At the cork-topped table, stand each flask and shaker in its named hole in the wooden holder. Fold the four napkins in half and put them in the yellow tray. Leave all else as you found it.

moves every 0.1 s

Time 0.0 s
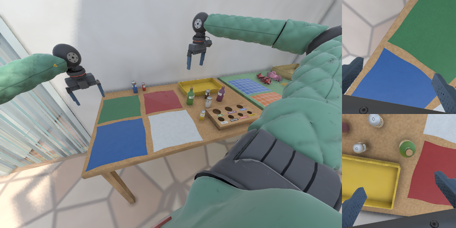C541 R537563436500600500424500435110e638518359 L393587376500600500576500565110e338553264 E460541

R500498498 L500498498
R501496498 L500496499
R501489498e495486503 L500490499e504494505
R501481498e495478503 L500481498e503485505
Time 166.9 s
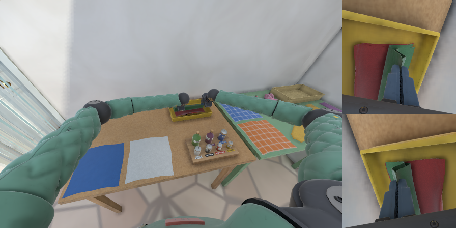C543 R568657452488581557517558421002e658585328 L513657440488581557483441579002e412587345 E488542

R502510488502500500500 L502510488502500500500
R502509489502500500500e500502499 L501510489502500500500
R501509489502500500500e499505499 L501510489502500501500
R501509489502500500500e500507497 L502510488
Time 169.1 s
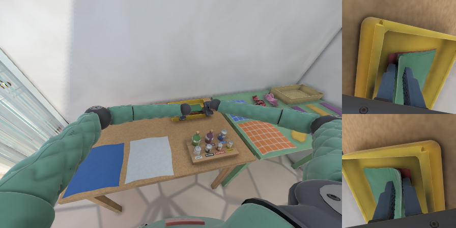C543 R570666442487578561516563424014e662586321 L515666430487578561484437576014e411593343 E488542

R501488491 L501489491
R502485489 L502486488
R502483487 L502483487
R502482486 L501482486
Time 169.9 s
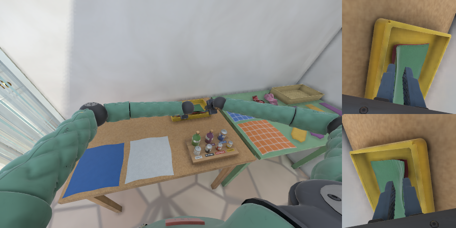C543 R572655433487578562516563424014e668580315 L517655421487578561484437576014e408588344 E488542

R500493495 L500493495
hold
hold
hold
R499496499 L500496499
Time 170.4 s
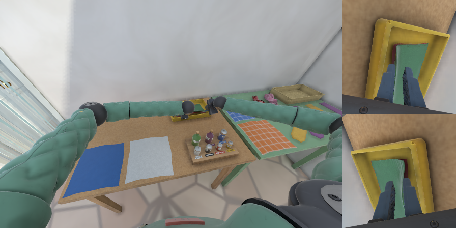C543 R572654432487578562516563424014e669580314 L517654420487578561484437576014e407588344 E488542

R499489499e496493505 L500489499e506494500
R500481498e496483505 L499481498e506485500
R500474498e496478505 L499474498e506479500
R499473498e496480505 L499474498e506479501
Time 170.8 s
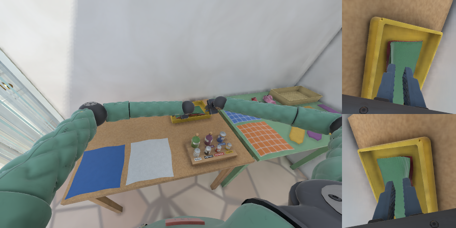C543 R572654432487578562516563424014e669579314 L517654420487578561484437576014e407588343 E488542

R499474499e496481505 L499474499e506480501
R499480499e496484505 L499480499e507484500
R499488499e496491505 L500488499e507491500
hold
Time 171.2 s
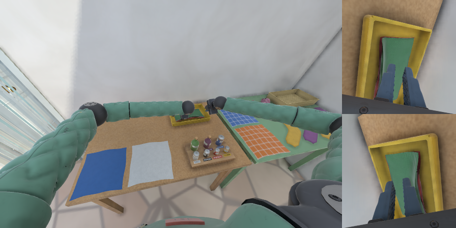C542 R572654432487578562516563424014e669579315 L517654420487578561484437576014e407588344 E488542

hold
hold
hold
hold
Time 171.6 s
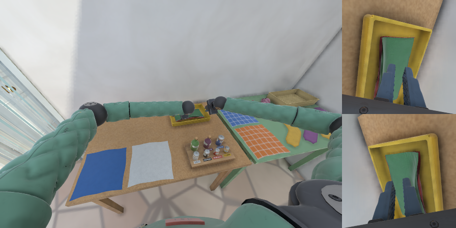C543 R572654432487578562516563424014e669579314 L517654420487578561484437576014e407588343 E488542

R495497497 L495498497
R490498495499500499503 L490498495499500500503
R483499492497500499500 L483499492497500499500
R476499489496500499504 L476499490496500499507
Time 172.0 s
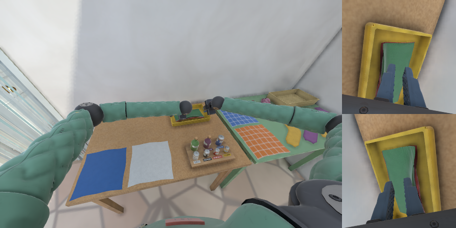C543 R568654430488579560517561423017e667580316 L514654418487579560484439577014e403588342 E488542

R469499485494500499500 L468500486495500499500
R464499483493500498505 L464499483494500498511
R458499480493500498500 L459500481493500498500
R455500479493500499504e474511528 L456500480492500498510
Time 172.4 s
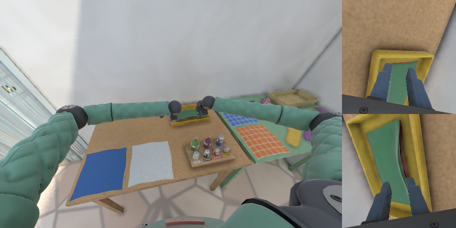C543 R551655422490585551518552417030e661584324 L496655411490585552482447583030e388587337 E488542

R455500480492500499500 L455500479492499499500
R454499479492500498504 L455499479492499499504
R454500478492500498500 L455500479492500498500
R454500478492500498505 L454500479491500498504
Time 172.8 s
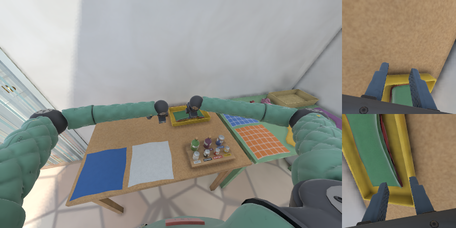C543 R531655414492591541519541411039e650589335 L477655402492591541480458589038e371586328 E488542

R454500478491500498500 L454500479491500498500
R455499478491500498504 L456499479492500498505
R458500477492500499500e465510525 L458500478492500499500e470495477
R460501474492500499503 L459501475492500499503e470494477
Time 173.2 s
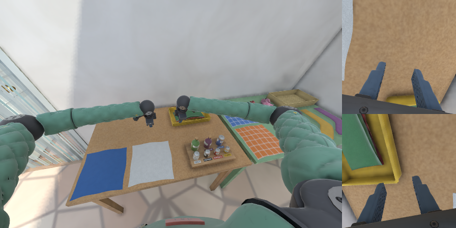C543 R513656404494596529520529406046e637594345 L459656393494595529480470593046e355584317 E488542

R466502470493500498500 L465502470493500499500
R473503464493500498500 L472503466493500499500
R481505458494501499500 L480505460493501499500
R487506454494501499500 L486506456493501499500
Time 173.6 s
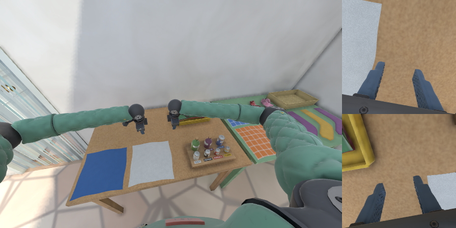C543 R503658388497598519520520404046e628598350 L448658377496598520480480596046e344583306 E488542

R491507451494501499500 L489507452494501499500
R491508450494501499504 L490508451494501499504
R492508450494501499500e491512500 L491509451494501499500e485503480
R492507451494501499505e491511500 L491508452493501499505
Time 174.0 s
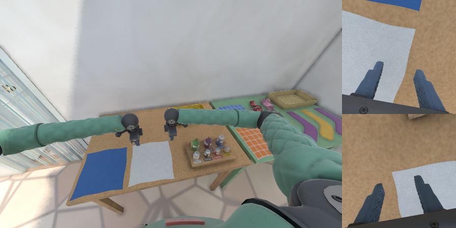C542 R499662367498599511518511402051e626603349 L444662356498599511481489598051e335584296 E488542

R492508450494501499500e490514499 L491508451493501499500
R492509452494501499500 L492509453494501499500
R494513458494501499500 L493514458494501499500
R495519465495500499500 L494520467495501499500
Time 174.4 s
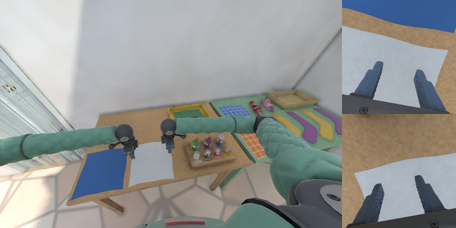C542 R496667348500600502517502401051e622610349 L441668338500600502483498598051e329586287 E488542

R497527478 L497527479
R499532489499500500500 L499531489
R500531496 L500531495
R501525498 L501525499
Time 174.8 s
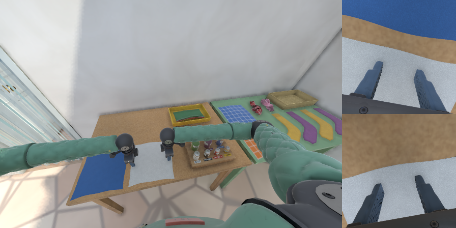C542 R496681343500600500517500401051e621617345 L440681333500600501483499599051e329593283 E488542

R501518499 L501517500e505507504
R501511499 L500511500500500500500
R501505499 L500505499
hold
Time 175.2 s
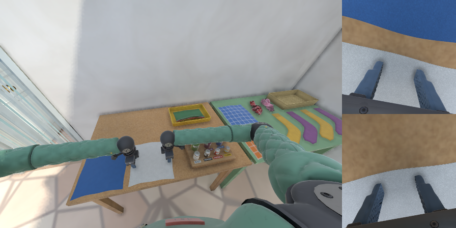C542 R496685343500600500517500401051e621620344 L440686334500600500483500599051e330595283 E488542

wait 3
L501499499
R501499500 L502499500
R502499500 L503499500
hold
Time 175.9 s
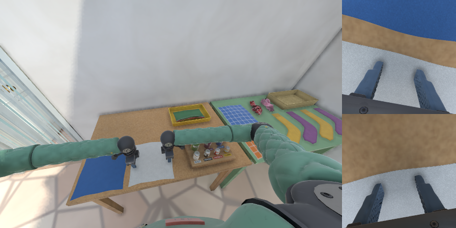C542 R496685343500600500517500401051e621619344 L440686334500600501483500599051e331595284 E488542

hold
hold
R500500499
R499501499
R499502499
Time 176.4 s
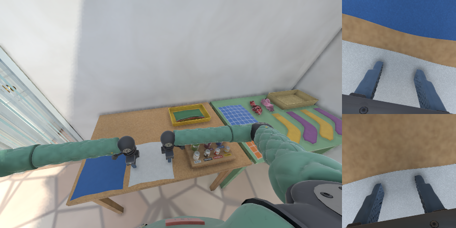C542 R496686343500600500517500401051e621620344 L441686334500600501483500599051e331595284 E488542

R500502499
R500502499
R500502499
R501502499
hold
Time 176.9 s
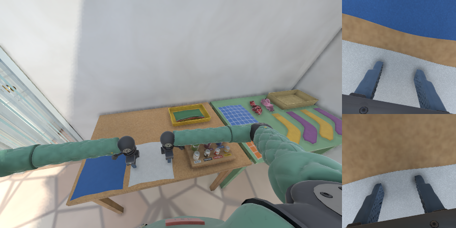C542 R496687343500600500517500402051e621620344 L441686334500600501483499599051e331595284 E488542

hold
R501503499500501500500
hold
hold
R501502499500500501492
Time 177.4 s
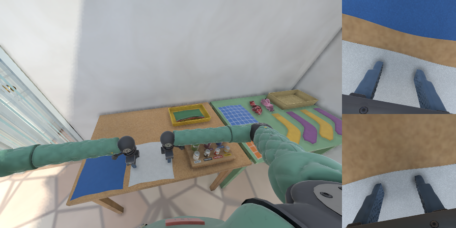C542 R496687344500600500517500401051e621620344 L441686334500600501483500599051e331595284 E488542

hold
R501502499500501500492
hold
R501501499500500500493
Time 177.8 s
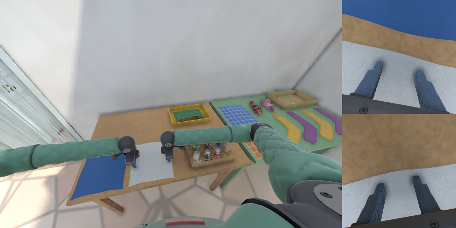C542 R496687344500600500517500401037e621620343 L441686334500600501483500599051e331595284 E488542

hold
R501502499
hold
R501502499500500500494
hold
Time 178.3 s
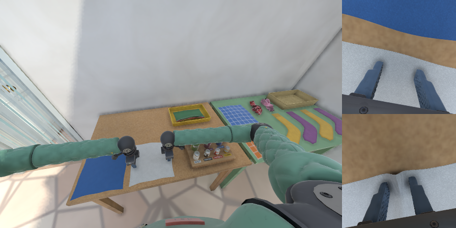C542 R496687344500600500517500401032e621620343 L441686334500600501483500599051e331595284 E488542

R501501499
hold
R501502499500500500493
hold
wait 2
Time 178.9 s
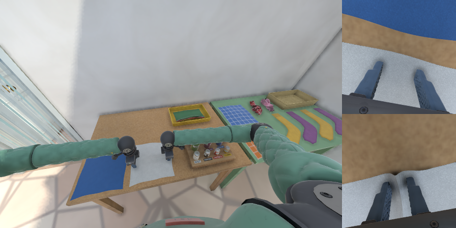C542 R496687344500600500517500401025e621620343 L441686334500600501483499599051e331595284 E488542

R501502499500500500492
hold
hold
hold
R501501498500500500492
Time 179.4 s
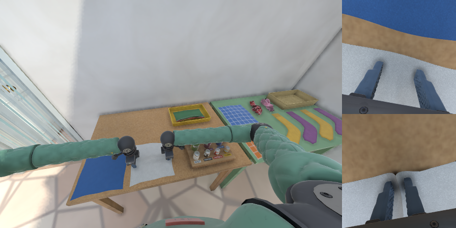C542 R496687344500600500517500401011e621620343 L441686334500600501483500599051e331595284 E488542

hold
R501502499
hold
R501502499500500500495
R501502499500500500495
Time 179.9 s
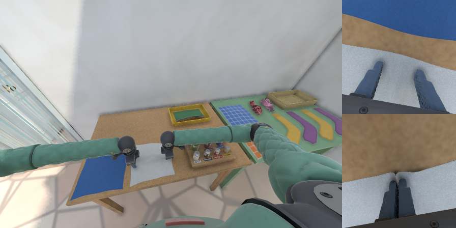C542 R496687344500600500517500401002e621620343 L441686334500600501483499599051e331595284 E488542

R501502499500500500495
hold
hold
R501501499
hold
R501502499
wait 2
L500500499
L500501499
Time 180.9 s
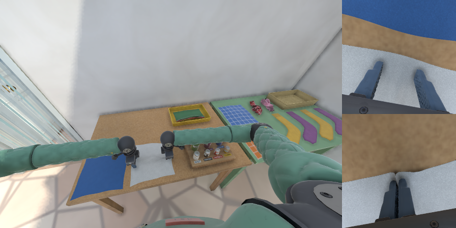C542 R496687344500600500517500401002e621620343 L440686334500600501483500599051e331595284 E488542

L500502499
L501502499
L501501499
L501501499
L501502499
hold
L501501499500500500500
hold
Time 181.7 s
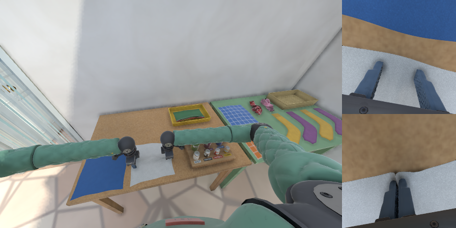C542 R496687344500600500517500401002e621620344 L440687334500600500483500599051e331596284 E488542

hold
L501501499500500500491
hold
L501502499500500500490
hold
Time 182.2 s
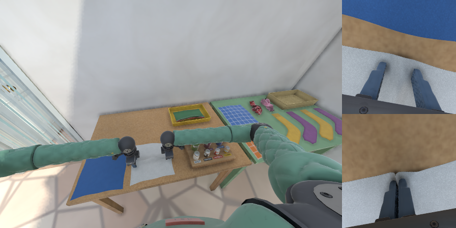C542 R496687344500600500517500401002e621620344 L440687334500600500483500599042e331596284 E488542

L500501499500500500496
hold
R500499499 L501499499
hold
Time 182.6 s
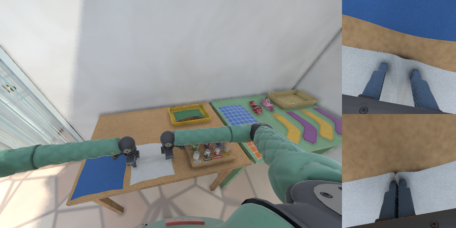C542 R495687344500600500517500401002e621620344 L440687334500600500483500599038e331596284 E488542

hold
R501499499
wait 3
L500501499
hold
hold
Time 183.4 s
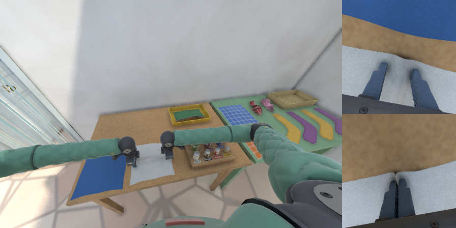C542 R496687344500600500517500401002e621620343 L440687334500600500483500599038e331596284 E488542

hold
L500502499500500500493
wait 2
L500501500
L500501500500500500493
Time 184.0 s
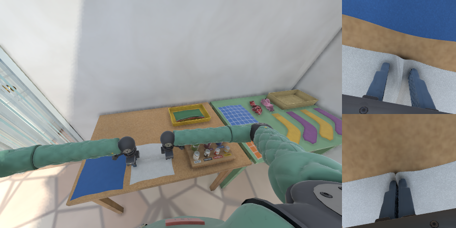C542 R495687344500600500517500401002e621620344 L440687334500600500483500599031e331596284 E488542

hold
L501501499500500500492
hold
L500502499500500500493
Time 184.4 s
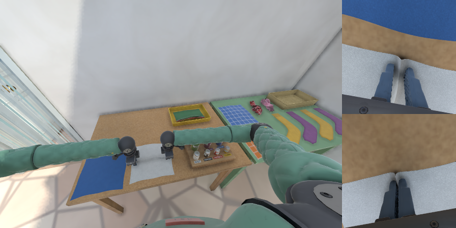C542 R496687344500600500517500401002e621620343 L441687334500600500483500599018e331596284 E488542

hold
L500501498500500500494
L500501498500500500494
hold
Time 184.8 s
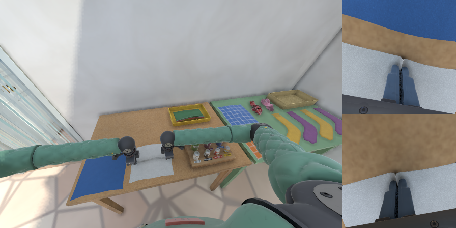C542 R496687344500600500517500401002e621620343 L440687334500600500483500599003e331596284 E488542

hold
L501502498
hold
hold
L500501498
hold
hold
hold
L501502498
hold
hold
L500501498
hold
hold
hold
L501502498
hold
hold
L501501498
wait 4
L500502498
hold
hold
L501501498
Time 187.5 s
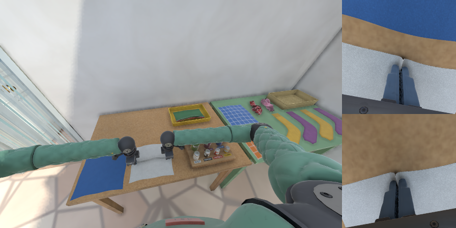C542 R496687344500600500517500401002e621620343 L440687334500600500483500599003e331596284 E488542

hold
hold
hold
L501502498
hold
hold
L500501498
hold
hold
hold
L501502498
hold
hold
L501501498
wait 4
L500502498
hold
hold
L501501498
hold
hold
L501499499500500500500
hold
L500499499500500500495
hold
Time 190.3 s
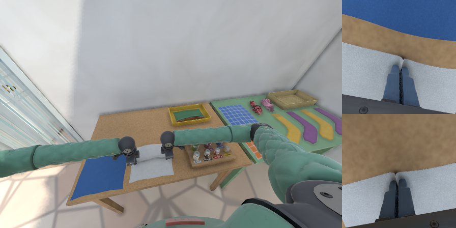C542 R496687343500600500517500401002e621620343 L440687334500600500483500599002e331596284 E488542

L501499499500500500506
hold
hold
hold
L500499499500500500495
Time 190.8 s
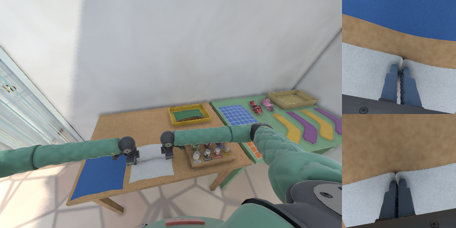C542 R496687343500600500517500401002e621620343 L441687334500600500483500599007e331596284 E488542

hold
hold
hold
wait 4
R501496499 L501497499
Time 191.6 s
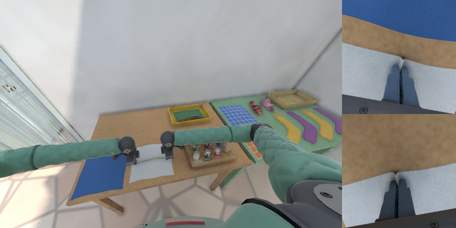C542 R496687343500600500517500401002e621620343 L440687334500600500483500599002e331596284 E488542

R501493499 L501495499
R500488500 L501490499
R500483500 L500484499
R500478499 L500478499
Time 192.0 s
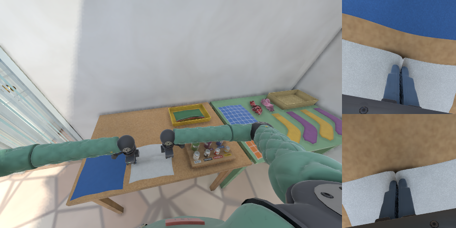C542 R496682344500600500517500401002e621619344 L441683334500600500483500599002e330595283 E488542

R501473498 L500473499
R501467499 L501467499
R500462499 L501462499
R500457499 L501458499e496479505
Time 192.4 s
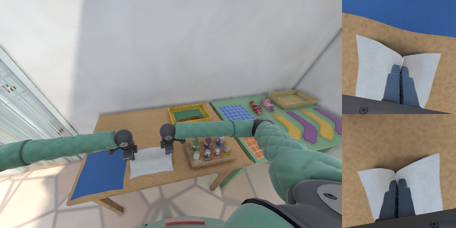C542 R496669344500600500517500401002e621614347 L441670334500600500483500599002e328589283 E488542

R501454499 L501454500
R501454501 L501454501
R501457503 L501457503
R503464513501500500500 L503464512501500501500
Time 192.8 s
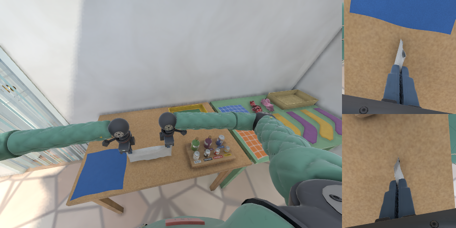C542 R496652344500600500517500401002e620606351 L441653334500600500483500599002e326580285 E488542

R505474523502499500500e505481507 L506474522502500501500
R508486533503499501500e508483503 L509485532502499500500
R510494542504499501500 L510493540504499501500
R510498545504499501500 L510497544504499501500e518498526
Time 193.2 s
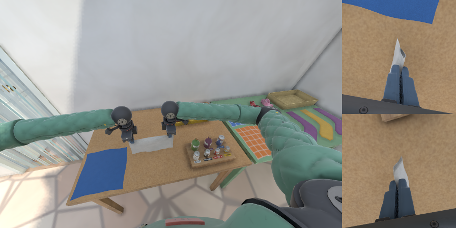C542 R498643358499600504518504402002e624599353 L444643348499600504482496598002e331577293 E488542

R510497547504499501500 L511497546505499501500e520498527
R510497545504500501500 L510497544505499501500e520501525
R510498545505500501500 L510498544505499500500e520501524
R509498545505499501500 L510498545505499500500
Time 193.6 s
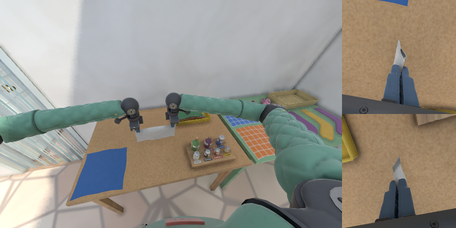C542 R502642378498600509519509402002e627595352 L448643368498600509481490598002e338575303 E488542

R509497545505499501500 L510498545505499501500
R510497545505499500500 L511498544504499501500
R512497545505499500500 L513498543504500501500
R516498542505499501500 L517498542505500501500
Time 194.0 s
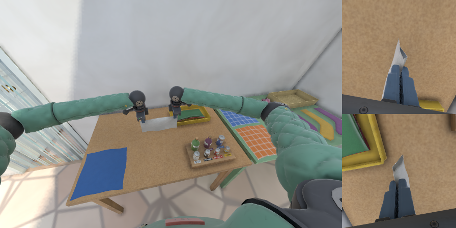C543 R507642399497599515521516403002e629592352 L452643387496599515480485597002e348575313 E488542

R521498541505500502500 L522497540506500501500
R526498538505500501500e510493496 L528497537506500501500
R529498535506500501500 L530498535506500501500
R530497535506500501500 L530498534506500501500
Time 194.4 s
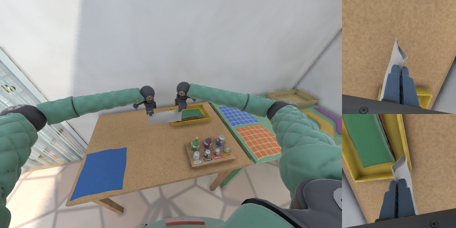C543 R517642416495597522520523405002e634589349 L463642404495597522480477595002e361576323 E488542

R531498535506500501500 L530498534507500501500
R529498534506500501500 L530498534506500500500
R529498534506500501500 L529499533506500500500
R530497535506500501500 L530498534506500501500
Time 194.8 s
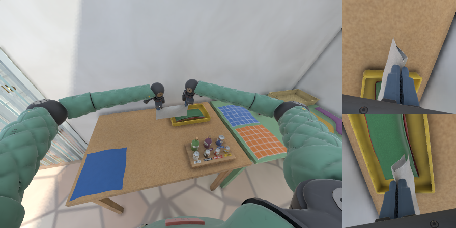C543 R529642430493595529520530407002e640587345 L475642418494596529480471593002e375576333 E488542

R530497535506500501500 L530498534506500501500
R531498535506500501500e502497499 L531498535506500501500
R532498535506500501500 L531498535506500501500
R531497535506500501500 L531498534506500501500
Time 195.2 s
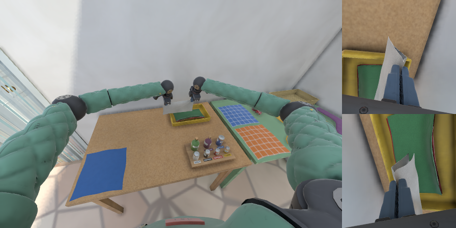C543 R544642448491592538520539410002e643585342 L490642436492593537481462590002e392576341 E488542

R530497535506500501500 L530499534507500501500
R529497534506500501500 L529498533506500501500
R529497534506500501500 L529498533506500501500
R526499529505500501500 L526499529506500501500
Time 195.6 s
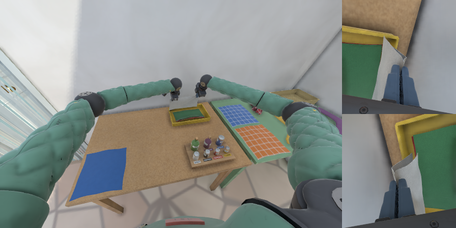C543 R557642463490589545519546413002e644585341 L503642451490589544481455587002e411576346 E488542

R522502524505501500500 L522502524505501501500
R514508516 L513508515503500500500
R506513508502500500500 L506514507502500500500
R501515502e490508506 L501517502
